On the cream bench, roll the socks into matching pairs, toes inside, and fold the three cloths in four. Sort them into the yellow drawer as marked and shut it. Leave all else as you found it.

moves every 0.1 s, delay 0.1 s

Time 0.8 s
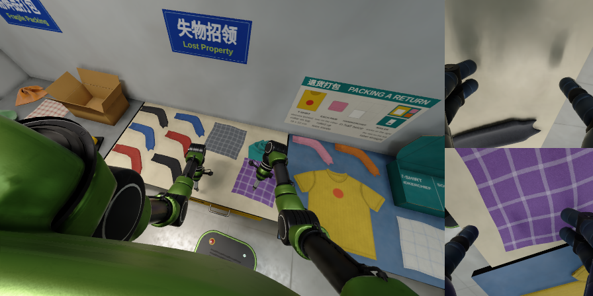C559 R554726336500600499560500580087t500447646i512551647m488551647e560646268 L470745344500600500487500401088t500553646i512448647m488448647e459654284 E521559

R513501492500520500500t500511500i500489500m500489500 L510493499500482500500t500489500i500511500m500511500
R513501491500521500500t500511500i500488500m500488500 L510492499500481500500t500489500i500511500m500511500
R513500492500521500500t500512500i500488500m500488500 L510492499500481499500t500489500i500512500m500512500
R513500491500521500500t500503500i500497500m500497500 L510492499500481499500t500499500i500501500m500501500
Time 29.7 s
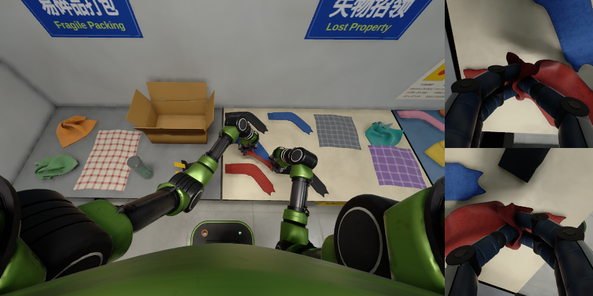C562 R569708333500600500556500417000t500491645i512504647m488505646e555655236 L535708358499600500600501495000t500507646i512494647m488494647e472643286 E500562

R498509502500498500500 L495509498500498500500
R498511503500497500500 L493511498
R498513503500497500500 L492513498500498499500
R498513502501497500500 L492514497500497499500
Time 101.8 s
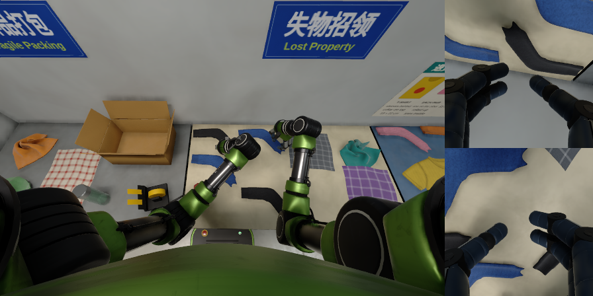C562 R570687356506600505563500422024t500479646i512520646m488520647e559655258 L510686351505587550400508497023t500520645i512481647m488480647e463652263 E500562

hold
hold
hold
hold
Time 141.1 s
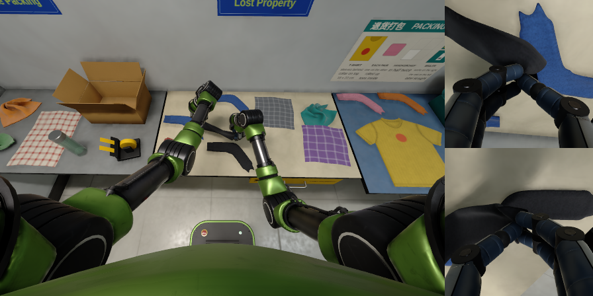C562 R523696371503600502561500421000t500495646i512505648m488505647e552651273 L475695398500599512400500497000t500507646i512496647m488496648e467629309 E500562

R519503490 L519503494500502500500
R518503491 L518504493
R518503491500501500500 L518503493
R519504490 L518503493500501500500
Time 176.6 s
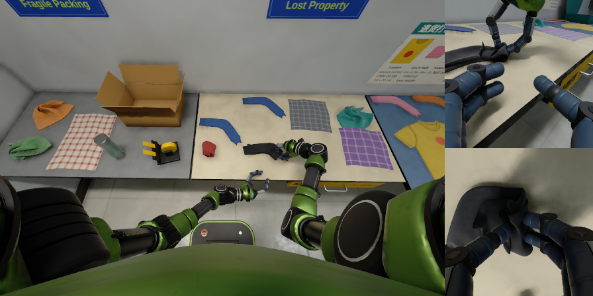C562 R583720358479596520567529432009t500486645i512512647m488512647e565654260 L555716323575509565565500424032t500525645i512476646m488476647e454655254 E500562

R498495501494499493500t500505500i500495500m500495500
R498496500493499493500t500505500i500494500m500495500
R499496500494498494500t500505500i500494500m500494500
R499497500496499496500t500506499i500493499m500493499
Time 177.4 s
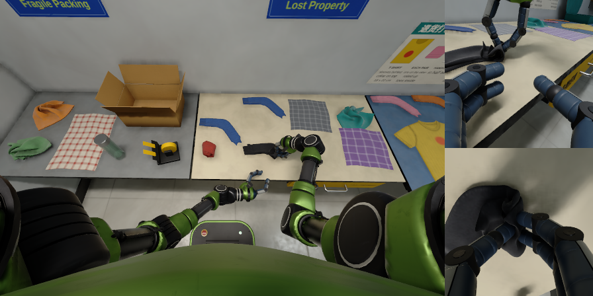C562 R582719358489599510571514431001t500488647i512506648m488505648e565654263 L555716322575509565565500424032t500525645i512476646m488476647e454655254 E500562

Ri500492496
Rt500511496
hold
hold
hold
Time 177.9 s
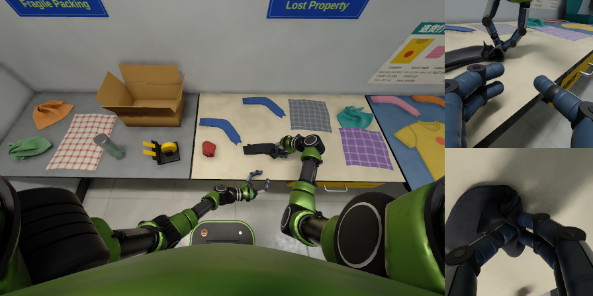C562 R582719358489599510571514431000t500489646i512506648m488505647e565654263 L555716322575509565565500424032t500525645i512476646m488476647e454655254 E500562

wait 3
R498497500498499498500
R497495501496499495500
R496493503493498492500
R495491503491497490500
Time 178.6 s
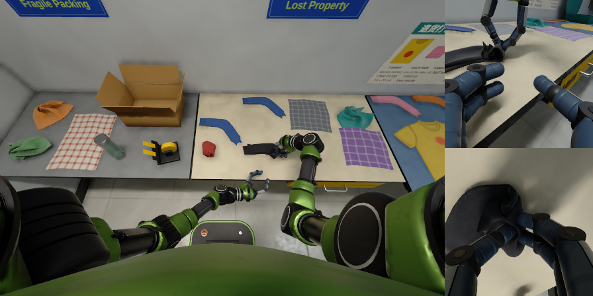C562 R582718359493600507572510432000t500489646i512506648m488505647e565654264 L555716323575509565565500424032t500525645i512476646m488476647e454655254 E500562

R494490505490497489500
R493490505490497488500
R493492505490496488500
R493492504491495488500
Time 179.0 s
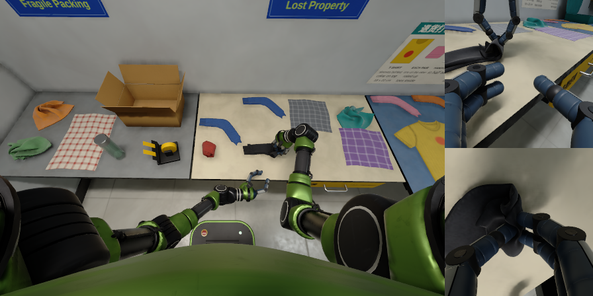C562 R580715360506600495575492434000t500489646i512506648m488505647e565653268 L555716322575509565565500424032t500525645i512476646m488476647e454655254 E500562

R492494504491494488500
R492494504491494488500
R492495505491493488500
R492496505491493489500
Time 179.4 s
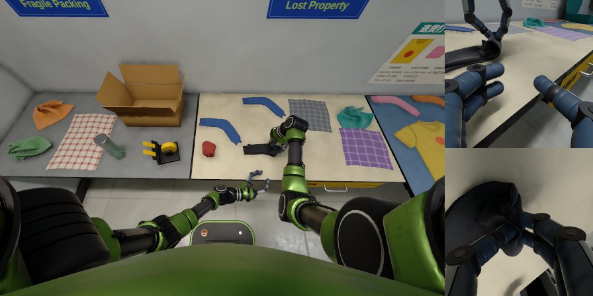C562 R578713361521596484577474442000t500489646i512506648m488505647e564651274 L555716322575509565565500424032t500525645i512476646m488476647e454655254 E500562

R491497505492492489500
R490497505493491489500
R489498504494490489500
R489499504495490489500
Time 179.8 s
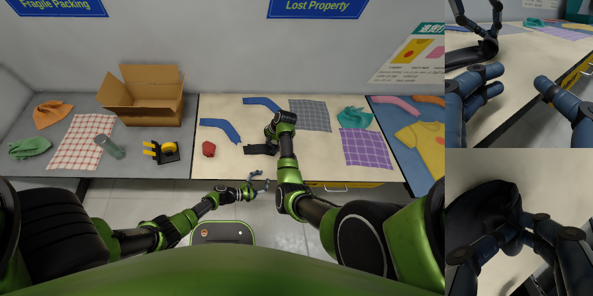C562 R576712363536591478577458453000t500490646i512506648m488505647e562649281 L555716322575509565565500424032t500525645i512476646m488476647e454655253 E500562

R489501504495490489500
R488501505495490489500
R487501504495490489500
R487501503495489489500
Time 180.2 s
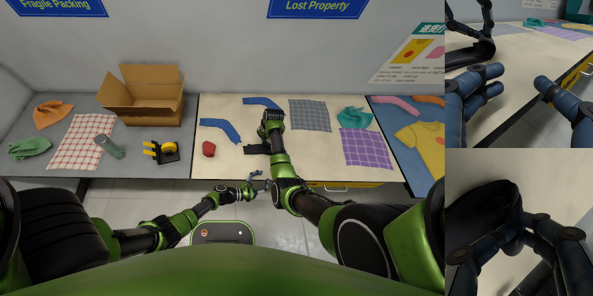C562 R572713365550583478576445466000t500490646i512506648m488505647e558647285 L555716322575509565565500424032t500525645i512476646m488476647e454655253 E500562

R487502502496489489500
R486503502496489489500
R486503502497490489500
R486503502497490489500
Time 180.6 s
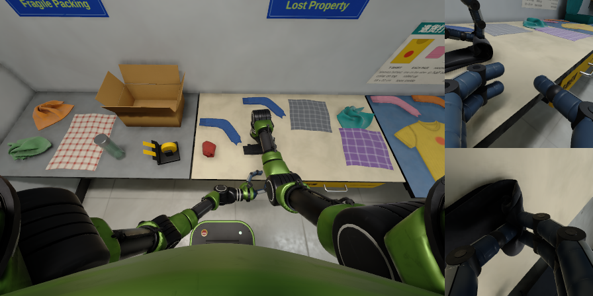C562 R568713366564574481571433479000t500490646i512506648m488505647e554645288 L555716322575509565565500424032t500525645i512476646m488476647e454655253 E500562

R487504500498490489500
R487506500498490489500
R488507499499490489500
R488507499499491490500
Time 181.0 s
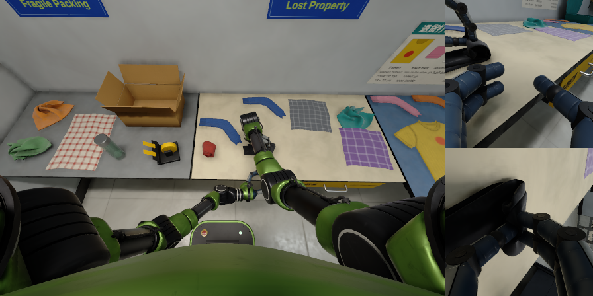C562 R564715367576564487563423489000t500490646i512506648m488505647e550644290 L555716322575509565565500424032t500525645i512476646m488476647e455655253 E500562

R491506498499492492500
R493505499499494495500
hold
R499501499500499499500
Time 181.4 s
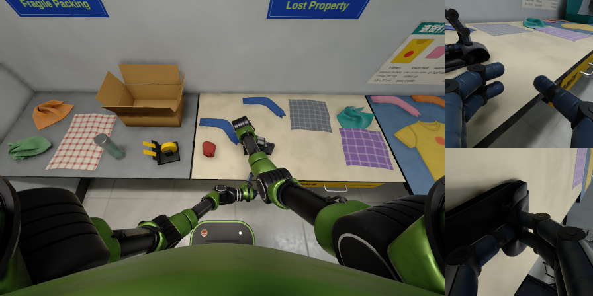C562 R561717367582557493557418496000t500490646i512506648m488505647e546643291 L555716322575509565565500424032t500525645i512476646m488476647e455655253 E500562

hold
hold
hold
R498500499501499508500t500507497i500494497m500495497
R496500498501498515500t500496499i500505499m500506499
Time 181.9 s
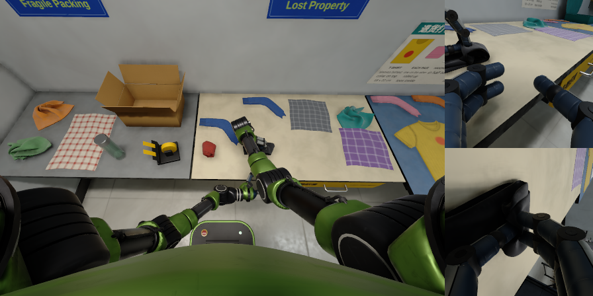C562 R561717367582557494557418496000t500490646i512506648m488505647e546643291 L555716322575509565565500424032t500525645i512476646m488476647e455655253 E500562

R496499498501498521500t500485499i500517499m500518499
R496498498501498523500t500481500i500521499m500522500
R496497499501498523500t500484500i500518499m500519500
R494498499501498523500t500492500i500510500m500510500
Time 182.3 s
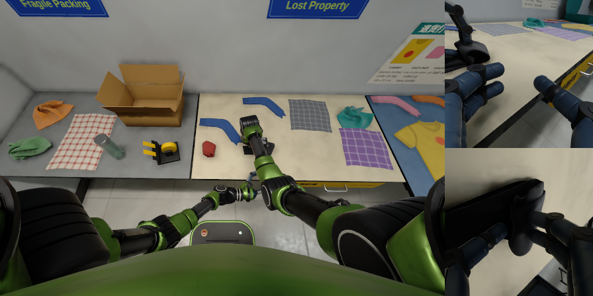C562 R559718367566575497575434497029t500476646i512522647m488522647e550646286 L555716322575509565565500424032t500525645i512476646m488476647e455655253 E500562

R493498499501498523500
R493499499501498523500
R493499499501498523500
R493499499500498523500
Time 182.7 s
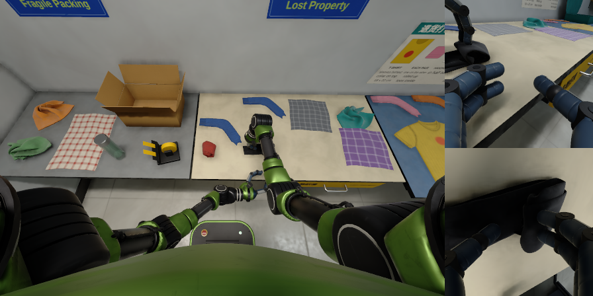C562 R556718367542591499591458498040t500471646i512528647m488528647e555648282 L555716322575509565565500424032t500525645i512476646m488476647e455655253 E500562

R493500498500498523500
R493500499500498523500
R493499499500498523500
R494498499499498523500
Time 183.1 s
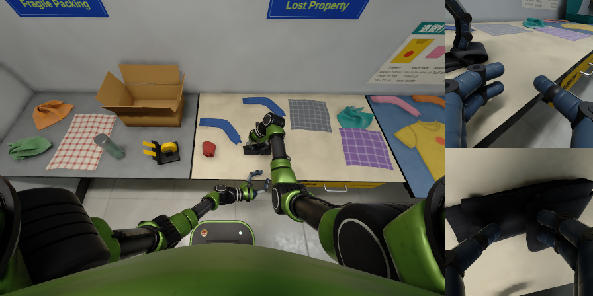C562 R553718367515599500599485501040t500471646i512528647m488528647e559649281 L555716322575509565565500424032t500525645i512476646m488476647e454655254 E500562

R497497499499498523500
R499495499500499522500
R501491500500502517500
R501486500500506511500
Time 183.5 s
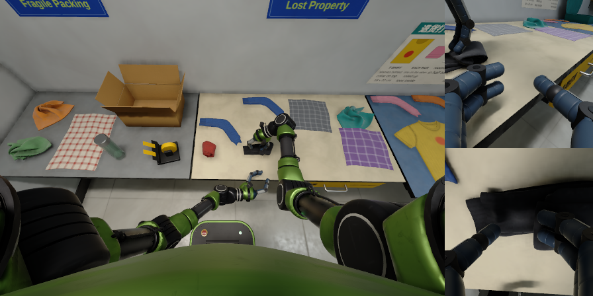C562 R551717367488599500599512502040t500471646i512528647m488528647e563648283 L555716322575509565565500424032t500525645i512476646m488476647e454655253 E500562

R504484500500509507500
R508484499500510506500
R516486499500510505500
R522490498501510505500
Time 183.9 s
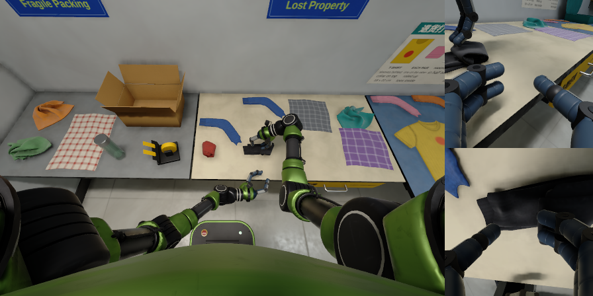C562 R553712367478598502597522492040t500471646i512528647m488528647e565648282 L555716322575509565565500424032t500525645i512476646m488476647e455655253 E500562

R525494497501510505500
R526497497501510505500
R525500497501510505500
R523502498501510505500
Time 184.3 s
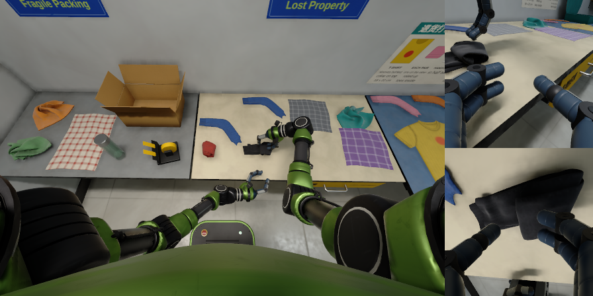C562 R562710367473596505594528481040t500471646i512528647m488528647e567649279 L555716322575509565565500424032t500525645i512476646m488476647e454655253 E500562

R519506498501510505500
R515509498501509504500
R509507499501506503500
R504504499
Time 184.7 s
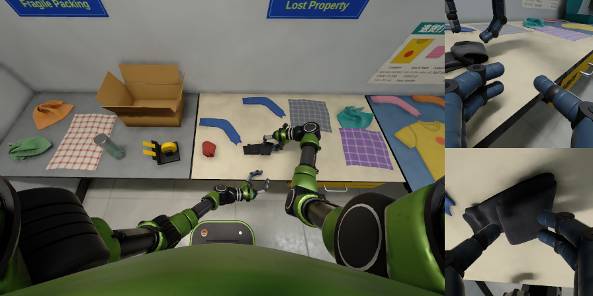C562 R568712366468594510589534470040t500471646i512528647m488528647e570649277 L555716322575509565565500424032t500525645i512476646m488476647e454655254 E500562

hold
hold
hold
R503502500500503499500
R506505502500505499500
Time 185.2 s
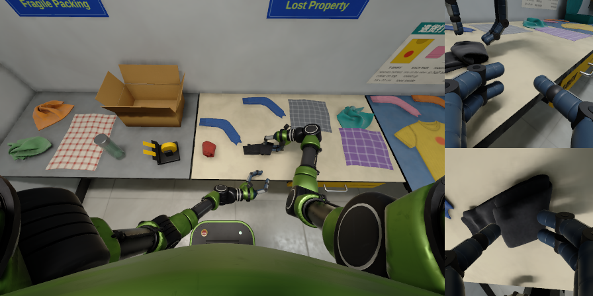C562 R569713367467594511589535469040t500471646i512528647m488528647e570649277 L555716322575509565565500424032t500525645i512476646m488476647e454655254 E500562

R508508502500506498500
R507510502500505499500
R504512501500503499500
R502512500
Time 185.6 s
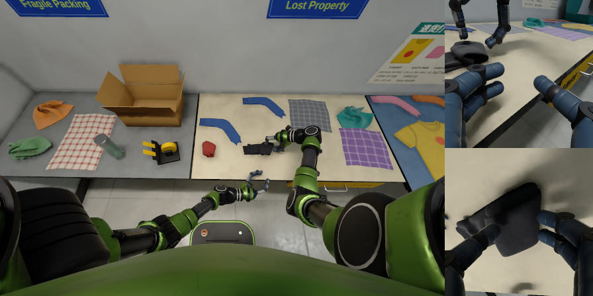C562 R572717368469594513587533463040t500471646i512528647m488528647e571649277 L555716322575509565565500424032t500525645i512476646m488476647e454655254 E500562

R500513500
R499512499
R499508499
R499504499
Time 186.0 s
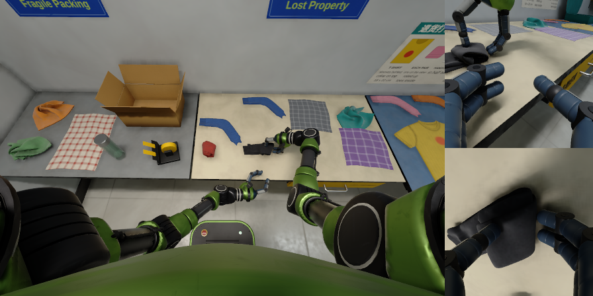C562 R572721368469594513587533463040t500471646i512528647m488528647e572649278 L555716322575509565565500424032t500525645i512476646m488476647e454655254 E500562

hold
hold
R498499499t500504500i500495500m500496500
R497499499t500505500m500495500
R496498500t500505500i500495500m500495500
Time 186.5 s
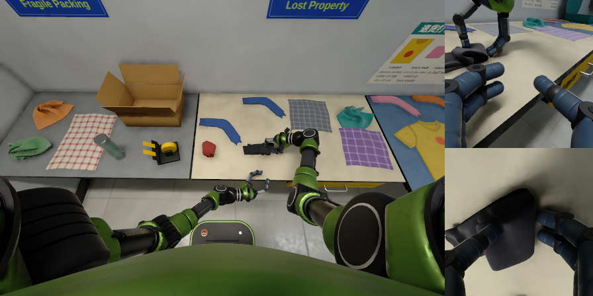C562 R572722368470594513587533463037t500472646i512526647m488527647e572649278 L555716322575509565565500424032t500525645i512476646m488476647e454655254 E500562

R496497501500499500500t500505500i500495500m500495500
R496497501t500505500i500495500m500495500
R496497501t500505500i500495500m500495500
R495497500499499498500t500505500i500495500m500495500
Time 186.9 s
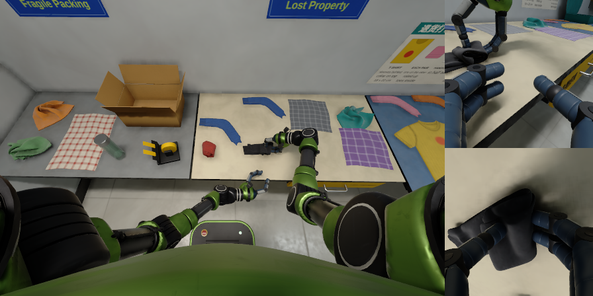C562 R571721368469594512587533464025t500478646i512520647m488521647e571649279 L555716322575509565565500424032t500525645i512476646m488476647e454655254 E500562

R495496501499498497500t500505500i500495500m500495500
R495495501499498495500t500505500i500494500m500495500
R495495501498499495500t500505500i500494500m500495500
R495496501498499495500t500505500i500494500m500495500
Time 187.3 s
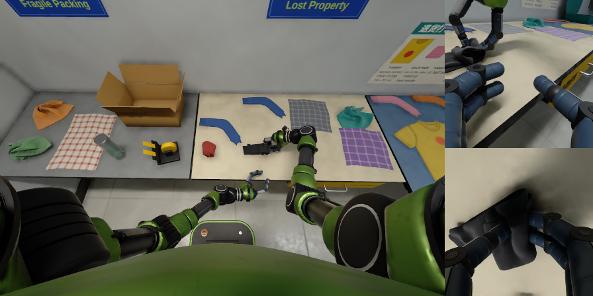C562 R569720369473596511589529465015t500484646i512515647m488516647e570649279 L555716322575509565565500424032t500525645i512476646m488476647e454655254 E500562

R496496501498499495500t500506500i500494500m500495500
R496496501498499495500t500506500i500494500m500494500
R497496500498499495500t500506499i500493499m500494499
R497497500499498495500t500507499i500492499m500493499
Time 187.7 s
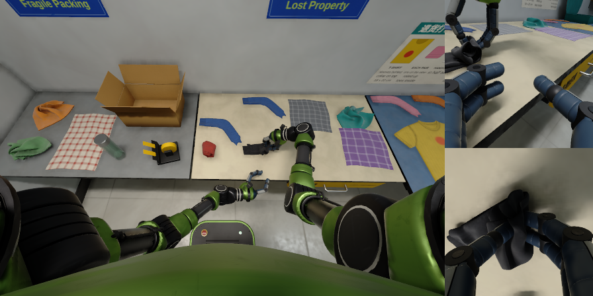C562 R568719369479597508591523465007t500487647i512511648m488512648e569649279 L555716322575509565565500424032t500525645i512476646m488476647e454655254 E500562

R498497499499498495500t500503499i500491499m500493499
R498497499498499495500i500496498m500493499
R499497499498499495500m500492499
Rm500491498
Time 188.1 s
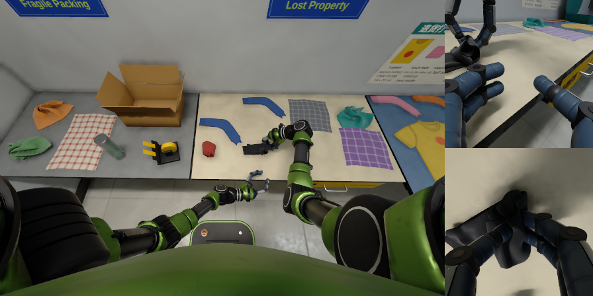C562 R568719369485599505593516466006t500486647i512509648m488509648e568649279 L555716322575509565565500424032t500525645i512476646m488476647e454655254 E500562

Rt500506498i500495498m500495498
Rt500509497i500493498m500494497
Rt500512495i500491497m500492496
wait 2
R499498500499499498500
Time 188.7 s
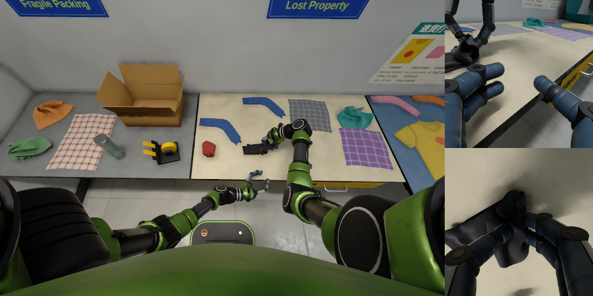C562 R568718369487599505593514467004t500487647i512509648m488509648e568649279 L555716322575509565565500424032t500525645i512476646m488476647e454655253 E500562

R498496500499498495500
R496494500498497491500
R495492500497496488500
R493491500496496486500
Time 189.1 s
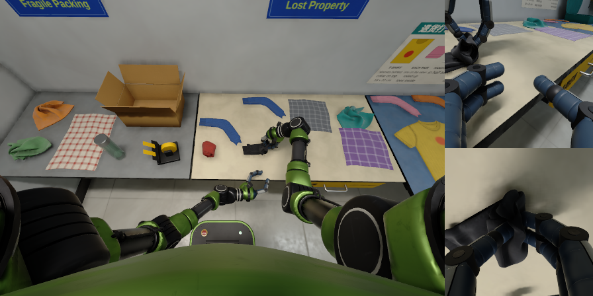C562 R567717370493600502595507469004t500487647i512509648m488509648e567649280 L555716322575509565565500424032t500525645i512476646m488476647e454655253 E500562

R493491501495496485500
R492491500496495485500
R492492500496494486500i500491496
R491492500497494486500
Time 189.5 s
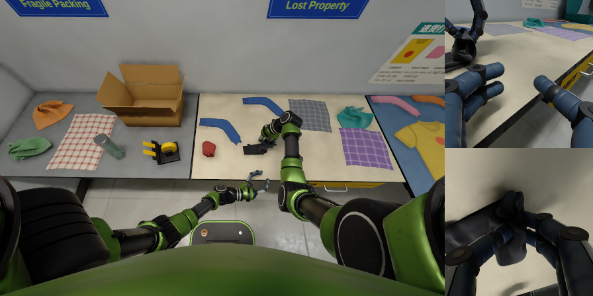C562 R566714370511599497596489475004t500488646i512509648m488509648e564648282 L555716322575509565565500424032t500525645i512476646m488476647e454655253 E500562

R490493500497494486500
R489494500497495486500
R489495500497494486500
R488495499498494486500
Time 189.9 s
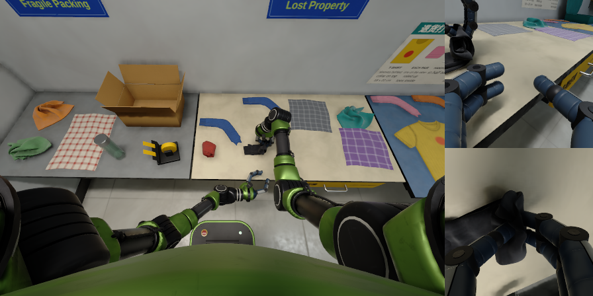C562 R563712370528596495594471482004t500488646i512509648m488509648e560648283 L555716322575509565565500424032t500525645i512476646m488476647e454655253 E500562

R487496499498494485500
R486497498498494486500
R486499499498493486500
R486500499499493486500
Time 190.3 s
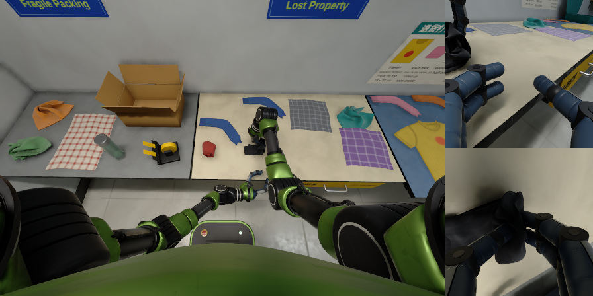C562 R559711370545589495589455490004t500488646i512509648m488509648e556647285 L555716322575509565565500424032t500525645i512476646m488476647e455655253 E500562

R485501499499494486500
R485502498500494486500
R486503498500495486500
R487504497500495486500
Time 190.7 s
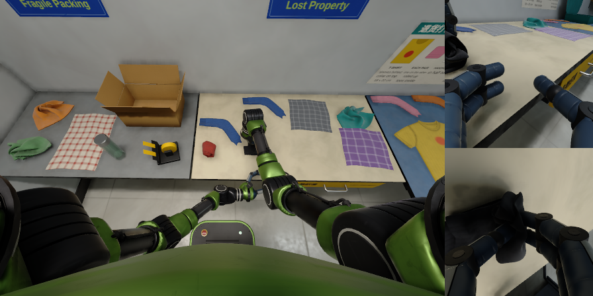C562 R554712370560580498580440497004t500488646i512509648m488509648e551646286 L555716322575509565565500424032t500525645i512476646m488476647e455655253 E500562

R487505498500495486500
R488507498500494486500
R489508498501494487500
R491507498501495490500
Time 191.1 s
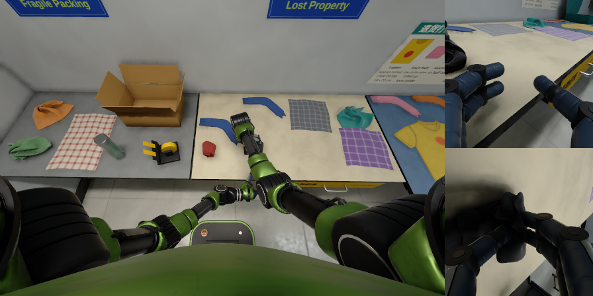C562 R550714370573569502569427502003t500488646i512509648m488509648e546645287 L555716322575509565565500424032t500525645i512476646m488476647e455655253 E500562

R494505498501497492500
R496503498
R499501499500499498500
hold
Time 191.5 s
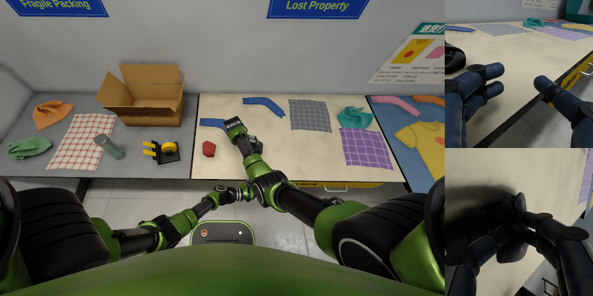C562 R549716369578562505562421504003t500488646i512509648m488509648e543644288 L555716322575509565565500424032t500525645i512476646m488476647e455655253 E500562

R500499499
hold
R500499499500500501500
R499500499500500508500t500503498i500498498m500498497
R499500499499500515500t500491499i500511499m500510498
